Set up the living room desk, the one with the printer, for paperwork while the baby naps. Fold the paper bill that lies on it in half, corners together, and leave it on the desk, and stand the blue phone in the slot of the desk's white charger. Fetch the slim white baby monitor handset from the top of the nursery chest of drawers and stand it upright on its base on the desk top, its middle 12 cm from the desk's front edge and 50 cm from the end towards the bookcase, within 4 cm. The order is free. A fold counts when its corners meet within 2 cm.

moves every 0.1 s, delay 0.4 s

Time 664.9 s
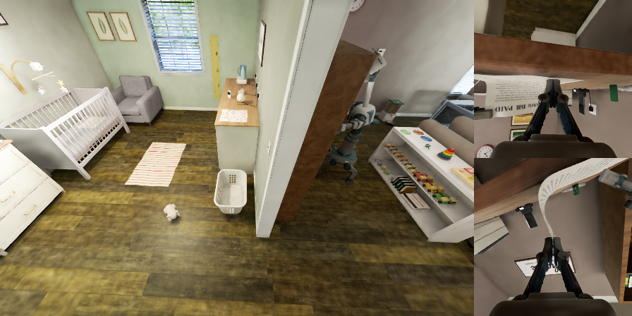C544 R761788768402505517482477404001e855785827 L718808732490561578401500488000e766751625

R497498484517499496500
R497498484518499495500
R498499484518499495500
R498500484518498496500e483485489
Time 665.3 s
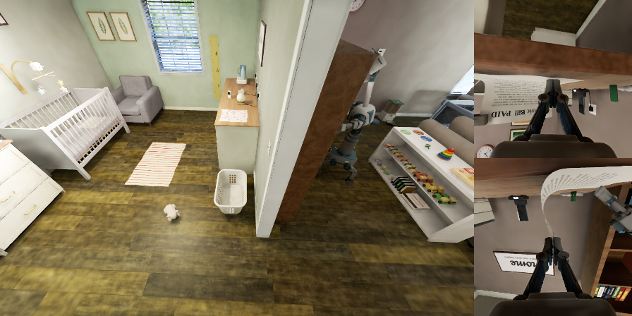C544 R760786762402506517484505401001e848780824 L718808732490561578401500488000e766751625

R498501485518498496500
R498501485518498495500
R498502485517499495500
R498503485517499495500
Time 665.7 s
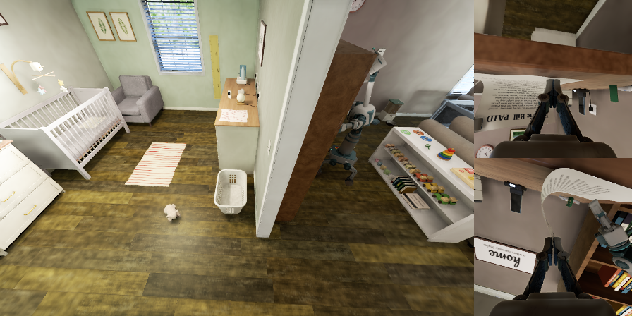C544 R758786754402507517486532406001e840775818 L718808732490561578401500488000e766751625

R498504484518498495500
R498505485518498495500
R498506485517498495500
R498507486517498495500
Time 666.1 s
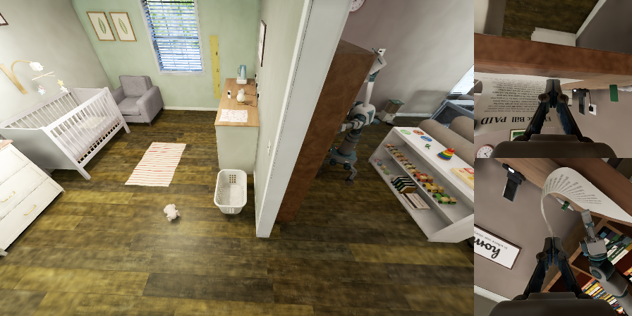C544 R757787748402508517491557418001e833769813 L718808732490561578401500488000e766751625

R498507487518498495500
R498508487518497495500
R498510487517497495500
R499511487517498494500
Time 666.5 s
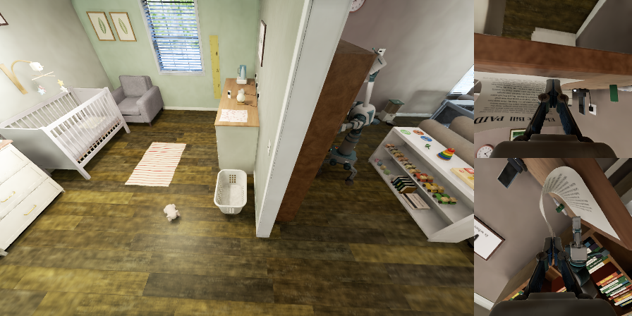C544 R756790741402510517497577436001e827765806 L718808732490561578401500488000e766751625

R499512488517498494500
R499514489517497494500
R499515491517497494500
R500514492515498495500
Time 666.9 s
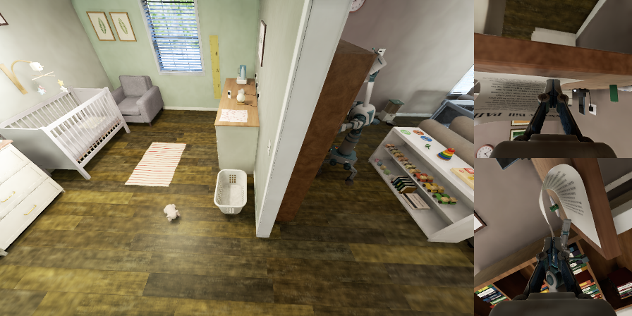C544 R755794735402512516504591460001e823761799 L718808732490561578401500488000e766751625

R500511494512498496500
R500505496507499497500
hold
hold
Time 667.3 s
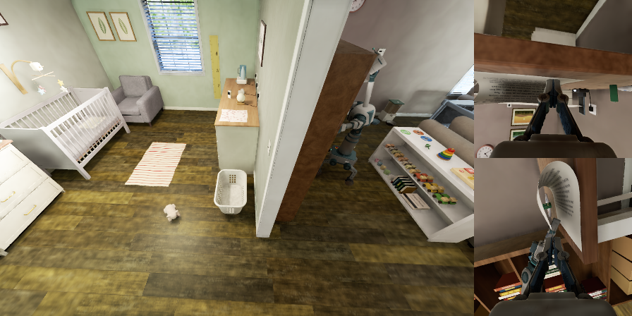C544 R754800730402515516512598482001e819758791 L718808732490561578401500488000e766751625

hold
hold
hold
hold
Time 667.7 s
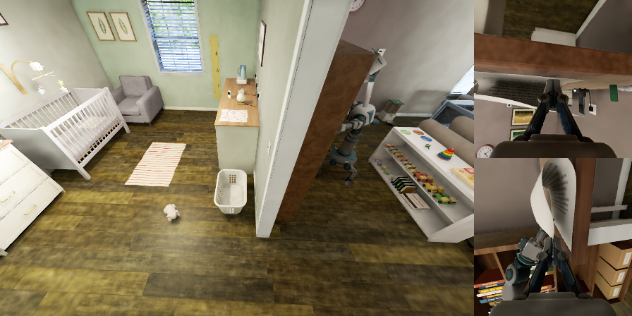C544 R754804728403517517517599497001e818758788 L718808732490561578401500488000e766751625

R501499501
R501500501
R500503501500499499500
R500506501500499498500
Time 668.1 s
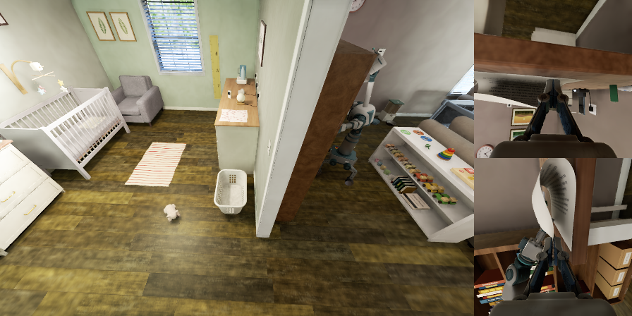C544 R754804728403517517517599497001e818758788 L718808732490561578401500488000e766751625

R500508501500500498500
R500508501
R501507500
R501505500
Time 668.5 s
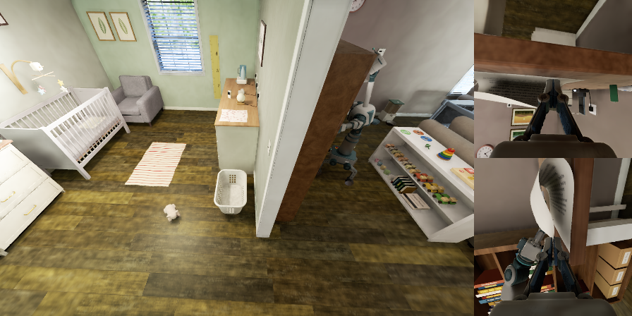C544 R754805728403518516518598497001e818758788 L718808732490561578401500488000e766751625

R501504500
hold
hold
L502499500
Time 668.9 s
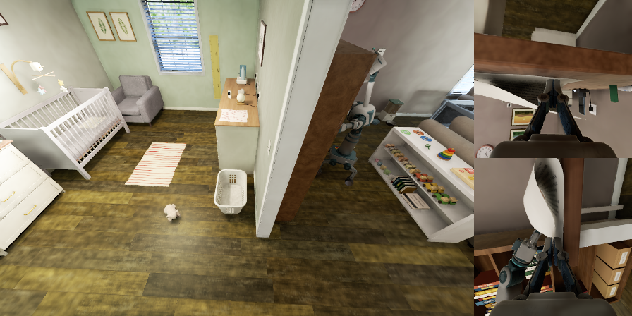C544 R753808728403519517518598497001e818760788 L718808732490561578401500488000e766751625

L501495498500500500500
L499493490
L496493481
L495495475
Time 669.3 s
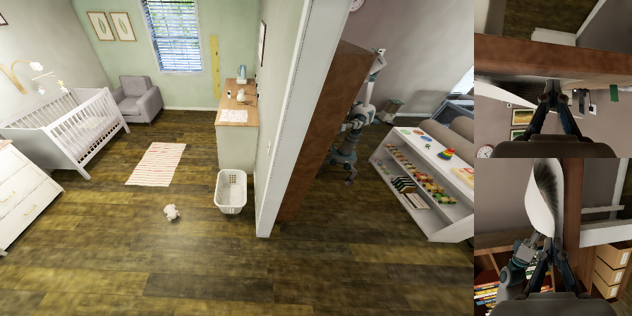C544 R753808728403518517518598497001e818760787 L718807732490561578401500488000e766751626

L496497474
L497493477498500500500
L497487483495501500500
L499474493491503501500e498479506
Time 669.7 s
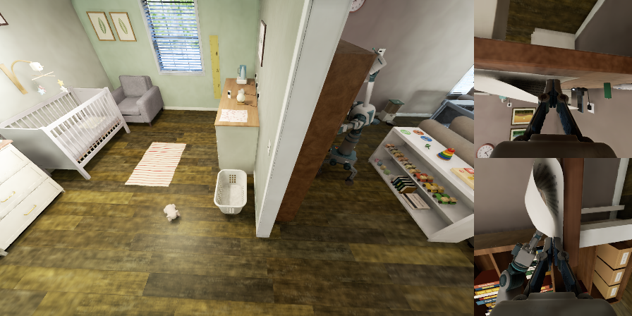C544 R753808728403518517518598497001e818760787 L717806726490561578401499488000e767751622

L502464502487505501500
L503457507484505501500
L503457507483505500500
L502460506485505500500
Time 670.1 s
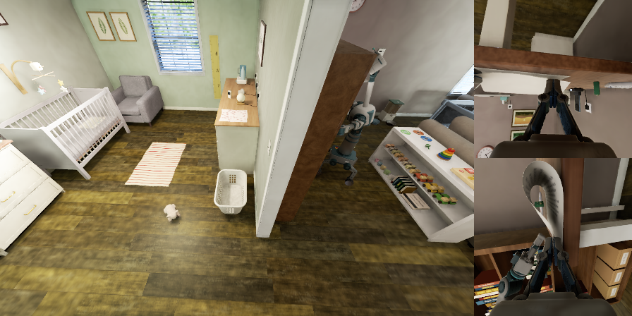C544 R753808728403518517518598497001e818760787 L715803718490564577401499488000e770750616

L502468506488504501500
R501504500 L502481504493503500500
L501493502498501500500
hold
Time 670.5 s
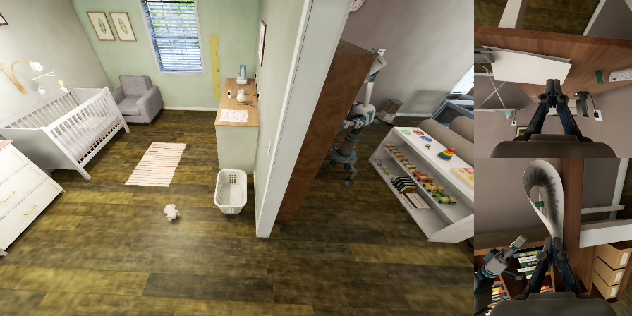C544 R753808728403518517518598497001e818760787 L716785719496580560400497497000e768737623

L501499500
hold
hold
hold
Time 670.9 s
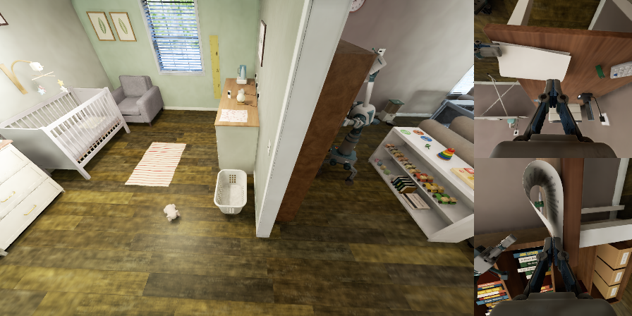C544 R753808728403518517518598497001e818760787 L716778720497585553400496501000e767731629

L508500512495502500540e497491518
L515500524490504500540
L521499534486505501540
L524501537484505501540
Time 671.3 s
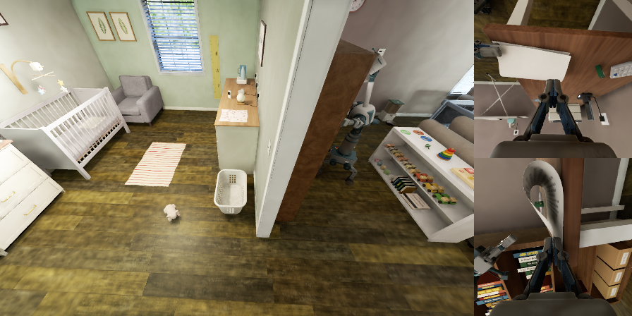C544 R753808728403518517518598497001e818760787 L716778720497585553400496501000e767731629

L525501539483505501540
L524502537484505501536e503488560
L521507532487505501500e505493552
L516512526490504501500
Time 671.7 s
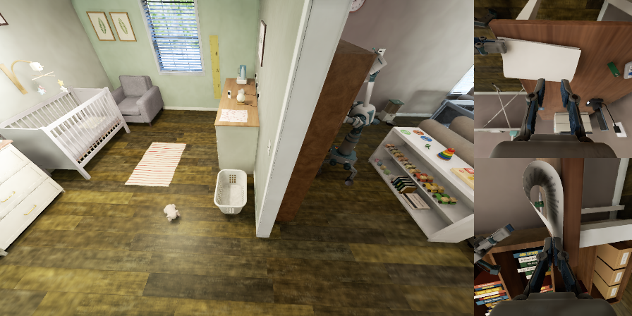C544 R753808728403518517518598497001e818760787 L723779731500592539400497507039e766726640

L511519519493503500500
L507525513496502500500
L504530508
L502533505
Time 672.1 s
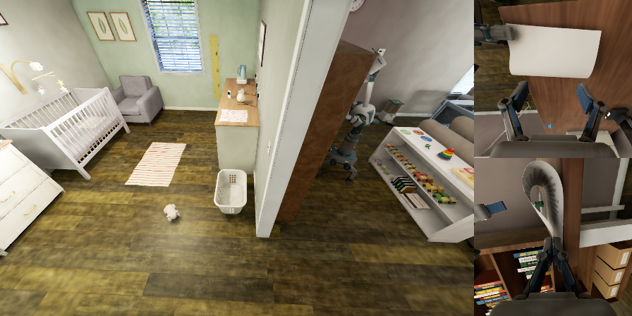C544 R753808728403518517518598497001e818760787 L731781746502598517401499515085e766721663

L502533504500500500500
L502532504e498515510
L501528503
L501522502
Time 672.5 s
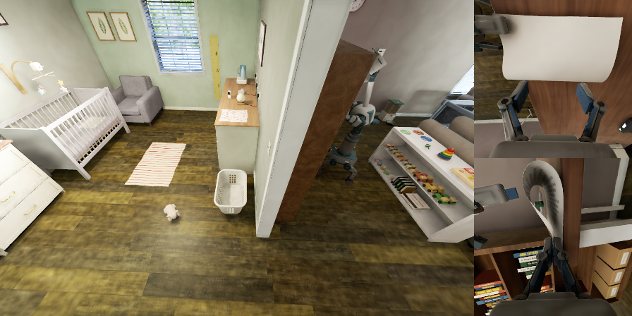C544 R753808728403518517518598497001e818760787 L733791751502599512402500517085e766725673

L501517501
L500512500
L500506500
hold
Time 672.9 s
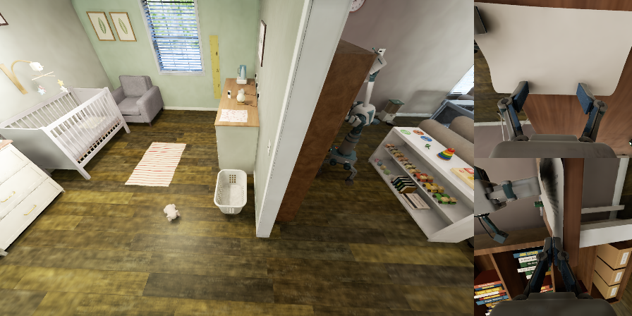C544 R753808728403518517518598497001e818760787 L734807753503599512402500517085e764731676

hold
R501498501
R501493501500499500500
R501493501
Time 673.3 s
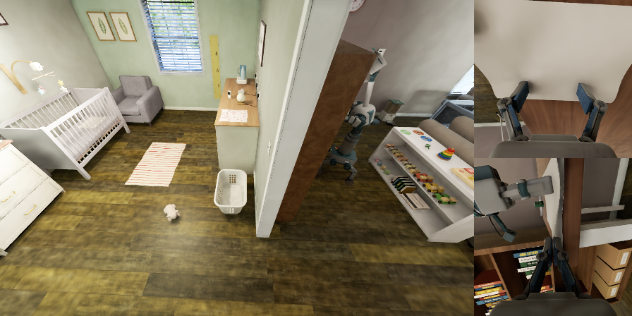C544 R753808728403518517518598497001e818760787 L734811753502599512402500517085e764734676

hold
hold
hold
R507498498500501500511
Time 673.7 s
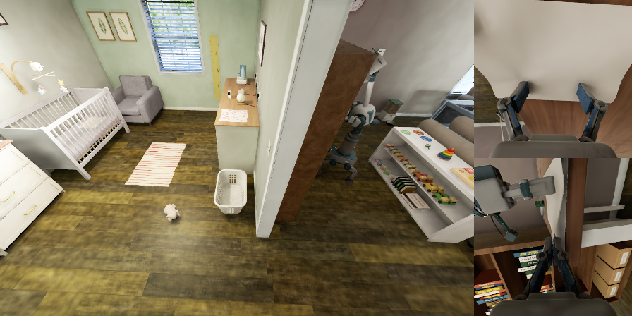C544 R753807728403518516518598497001e818759788 L734811753502599512402500518086e764734676

R514497497
R519497496
R521497496
R524496495
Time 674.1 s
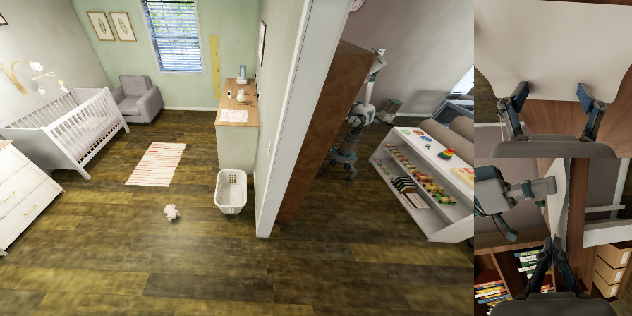C544 R753806729403518516518598497001e818759788 L734811753502599512402500518085e764734676

R527494495
R528492495
R525492495
R515495497
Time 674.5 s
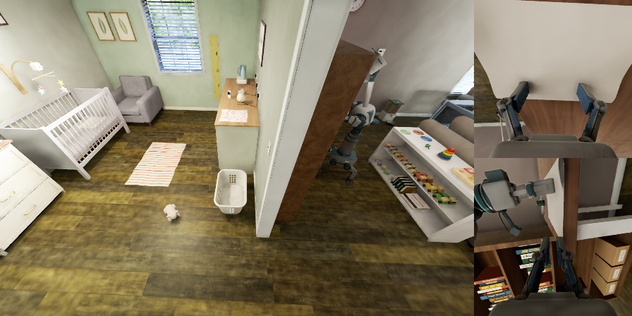C544 R762805727403518517518598497013e818759787 L734811753502599512402500517085e764734676

hold
hold
hold
R501496513492502501500 L501493499
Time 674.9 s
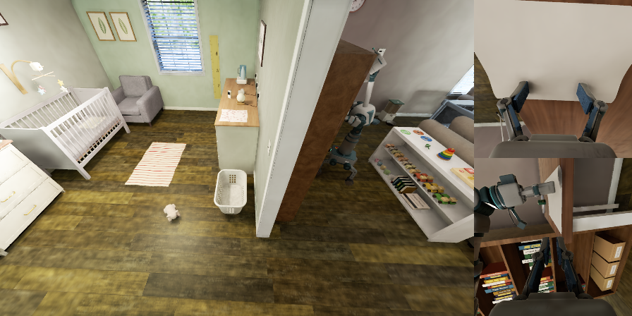C544 R772803725403518516518598497013e818759786 L734811753502599512402500517085e764734676

R501494527484503503500 L501485500
R500492540481504504500 L503481505
R500490547482504504500 L504483509
R500489550482503504500 L505492512
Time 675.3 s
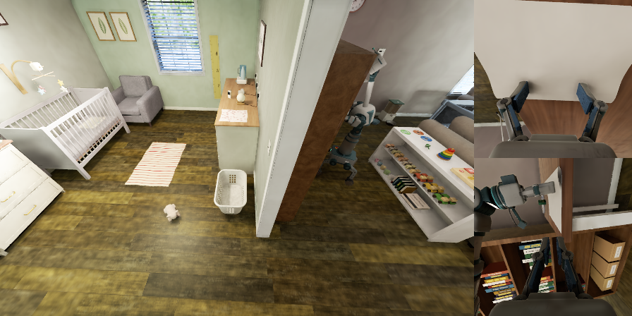C544 R773803725403518517518598496013e818759786 L734811753502599512402500517085e764734676

R500490550482503505500 L504502513
R499491550482504504500 L503511508
R499490549482504504500 L502514503
R500489549482504504500 L501513500
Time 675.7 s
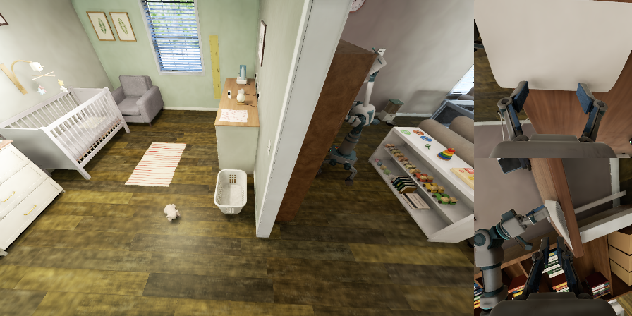C544 R772800740403519517513595471013e825759804 L734805755502599512402500517085e765732677

R500490549481503504500 L501511499e500507507
R499490549482503504500 L501506499
R499491548482504504500
R499492541482504504500 L497503500
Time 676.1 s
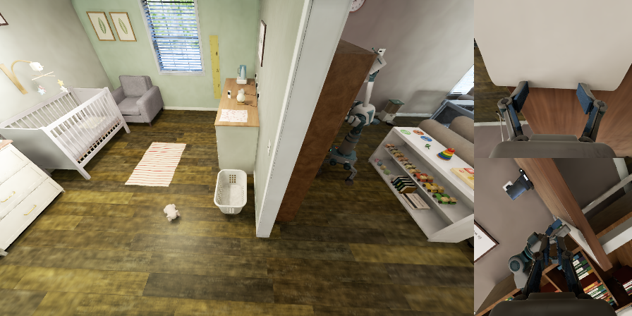C544 R771796765403519517506582443013e842758824 L735809759502599512402500517085e765735681

R500494531481504504500 L493503500
R500496517477504505500e518506506 L489503501
R499497505472505506500 L487503501
R499498499463507507500 L486502501
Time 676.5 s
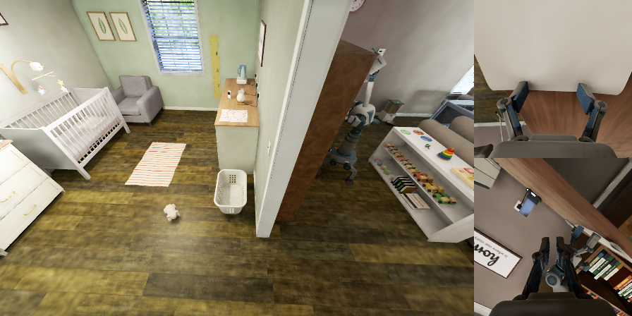C544 R770792786403518517498562422013e862758838 L735811759502599512402500517086e765735681

R500499499454509509500 L487502501
R500499499451510510500 L489502501
R500499499450510510500e506524497 L491502500
R500499499450509510500 L494502499
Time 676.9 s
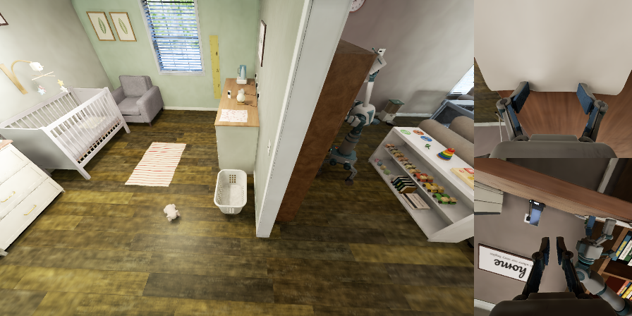C544 R770791792403518516489527404013e872761842 L730811760503599511402501517086e765737684

R500498499451509511500
R500498499451510510500e506525494
R500499499450510510500
R500499499450510510500e505524492
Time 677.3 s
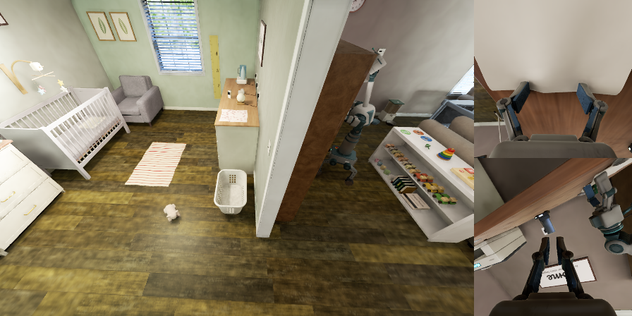C544 R770791792403519516477454415013e875771841 L725811761503599512402501517085e766740687

R500499499450510511500
R500498499450509511500
R500499499451509510500e505526489
R500499499451510510500
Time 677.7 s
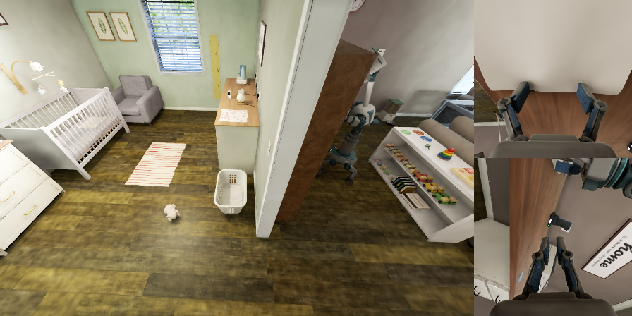C544 R770791792403518516477409465013e879782839 L725811761502599512402500517085e766740687

R500499499450510510500
R501499499450510510500e504529482
R501499499452510510500
R500498499459508509500
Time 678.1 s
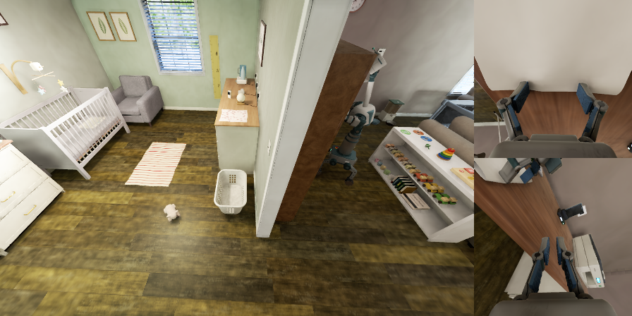C544 R770791792403518516492413548013e882793835 L725811761502599512402500517085e766740687

R500499500469506507500
R500499500483504504500
hold
hold
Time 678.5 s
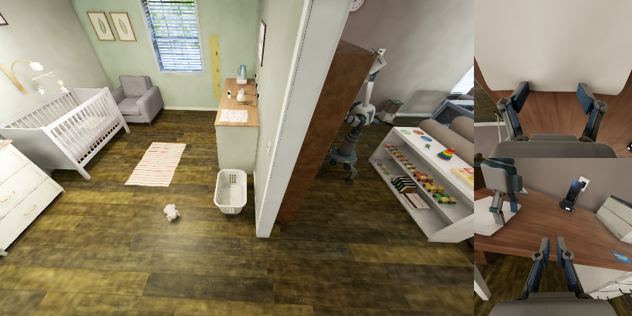C544 R770791792403518517510468594013e884806827 L725811761502599512402500517086e766740687

R500499498500500500500
hold
R500499499500500500540 L500500498
R501499499500500499540 L500492499
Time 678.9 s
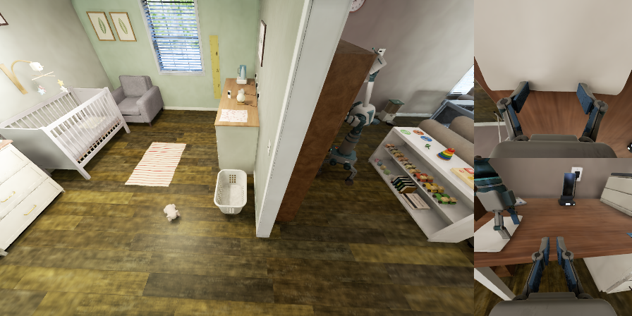C544 R770791792403518517516490598013e885812822 L725811761502599512402500517086e766740687

R503500499499501498540 L500483498
R505500499499502497540 L501474498500501501500
R505500499498503496540 L503472497500502502500
R505500499498503496537e495496502 L504478495499505503500
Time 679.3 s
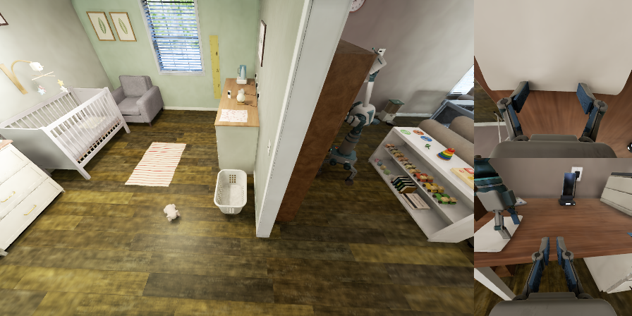C544 R770791792403518517516491598016e885812822 L725810760502599511402500517085e766740687

R505501499498502496500e496496503 L505485492498508504500
R505501500498502496500 L507490491497511506500
R505501500498503495500 L508493490497512507500e501487496
R505501499498503495500 L508496490497513507500e501489494
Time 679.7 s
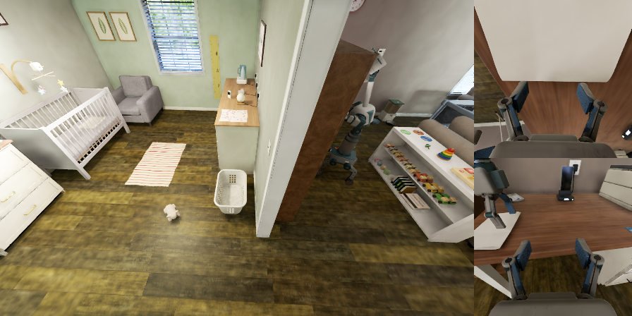C544 R772792792404522519518492598079e884812822 L725802760501599511402499519085e766736686

R506501499498503496500 L508497489496514508500e501492493
R505501499498502496500 L508499489496514508500e500494492
R505500500498502496500 L509499489496514508500e501492492
R505501500498503496500 L509500489496515508500e501492495
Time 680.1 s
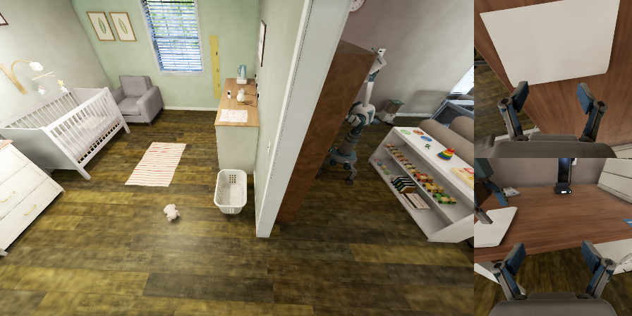C544 R774793793407530523522494597096e882811822 L728797757493599507407491536085e767729682

R505501499498503496500 L509499489496515508500
R506501499498503496500 L509500489496515508500
R506502499497503496500 L509501489496515508500
R505501500497502496500 L508500489496514508500
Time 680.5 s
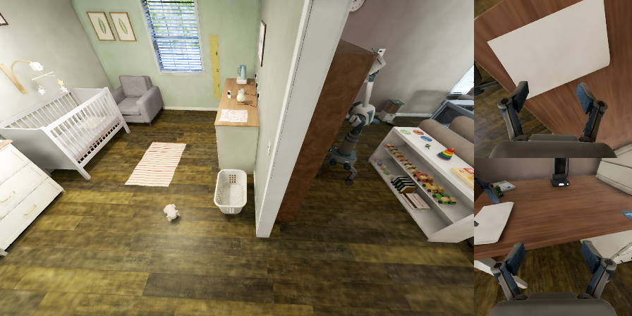C544 R776794793410536525525496597096e881811822 L732798752482598504419483556085e767724677

R505501500498502496500 L508499489496514508500
R506501499498503496500 L509499489496515508500
R505501499498503496500 L509499489496515508500e497502488
R505500499498503496500 L509500489496514508500e496505489
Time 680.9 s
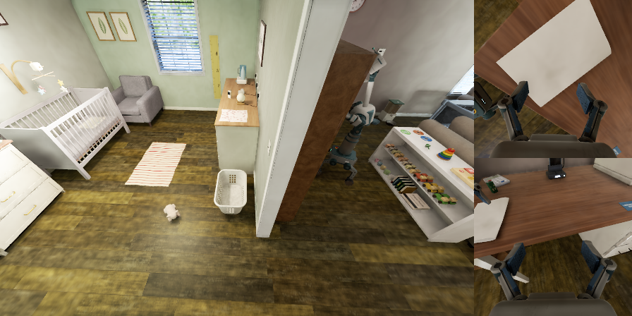C544 R778795793414543527529498596096e879811821 L736798748471596503436478574085e768720673

R505500499498503495500 L508501489496514508500e499500492
R506500500498502495500 L508499490496515508500
R506501500498502496500 L509499490496515508500e498501489
R506501500498503496500 L509500489496514509500e495507487
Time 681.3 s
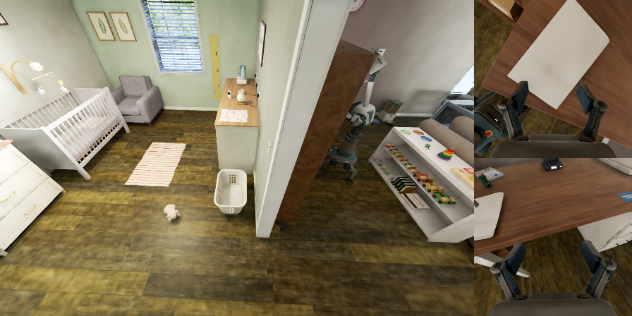C544 R780796793417548529532499595096e877811821 L739798744461592505455477586085e768717668

R505501499498503496500 L509500489496514509500
R505501499498503496500 L509499490496515508500
R506501500498503496500 L509499490496515508500e497505487
R505501500498502496500 L509500489496514508500e494512485
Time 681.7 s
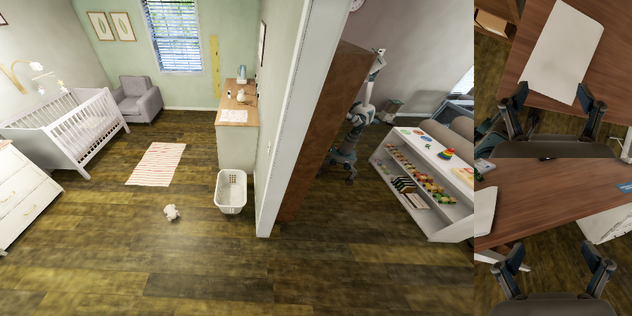C544 R782797793421554530535499594096e875810820 L742798740452587509478478595085e768716663

R505501500498502496500 L509501490496514508500e495510486
R506501500498503496500 L509500490496515508500e496509485
R506501499498503496500 L509500490496515508500e496512485
R505500499498503496500 L509499490497514508500e497511485
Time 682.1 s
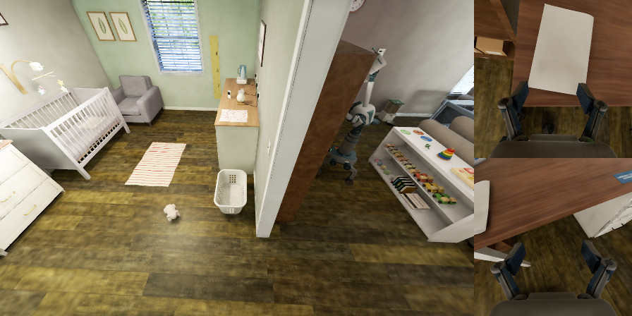C544 R785798794427560532540500592096e873810819 L747799735443581517506484598085e767717657

R505501500498502496500 L509500490497514508500e498511486
R505500500498502496500 L507499491496513508500e497513485
R505500500498502497500 L506499492497510506500e498511487
L504499496499506503500
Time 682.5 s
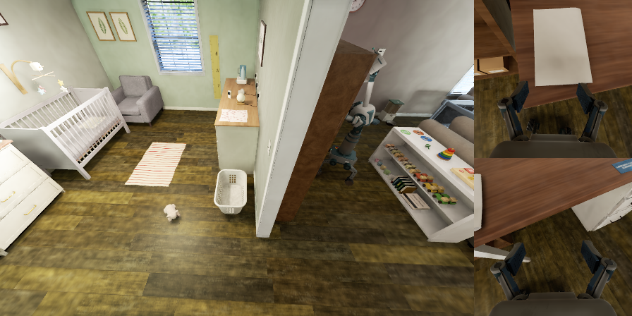C544 R786799794431565533543500590096e872810819 L750799732439576524527490596085e766722650

hold
hold
hold
hold
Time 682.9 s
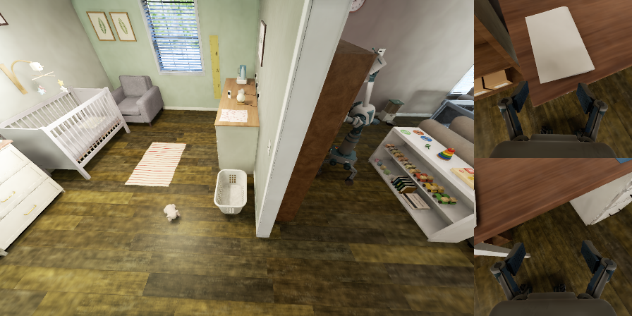C544 R788800794436570533546500589096e870810818 L754800728437570533546499589085e765726643

hold
L501499499
L500500499
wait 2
L501498500500500501500
hold
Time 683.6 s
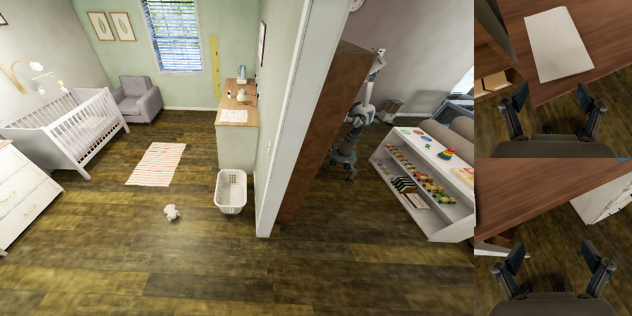C544 R788800794436570533546500589096e870810818 L754800728437570534547499588085e766726642

R501497500 L501497500e499503501
R501492500e500497495 L501492500e497512494
R501486499e500494492 L501485499e497516489
R501481499e502488491 L501480498e499512489
R501476500e502483491 L501476499e501506491
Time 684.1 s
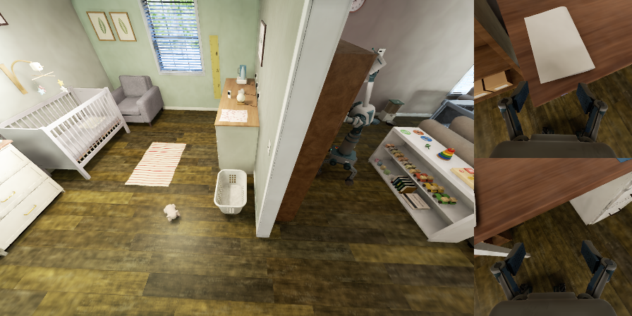C544 R788800794436570533546500589096e870810818 L754800728436569534547500588085e765726642

R501472499500500501500e500481491 L501473500e502503492
R501473499e499481492 L501473500e502501494
R501478500e502481494 L501478500e503497496
R501480500e503481494 L501480499e503494497
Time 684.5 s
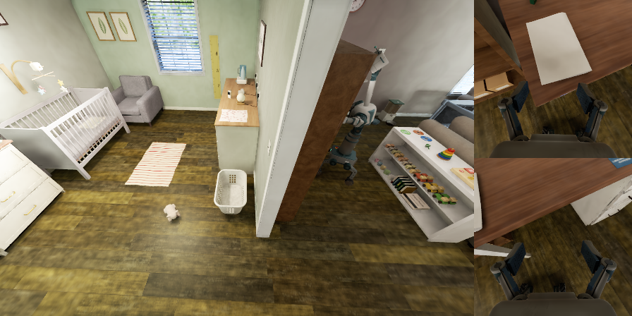C544 R788794794436569533546500589096e870807815 L754794728436569534547500588085e765730638

R501479500e502481494 L501479499e503493498
R501479500e502481495 L501479500e503493498
R501479500e502481495 L501480500e503493499
R501480500e502481495 L501480500e503492499
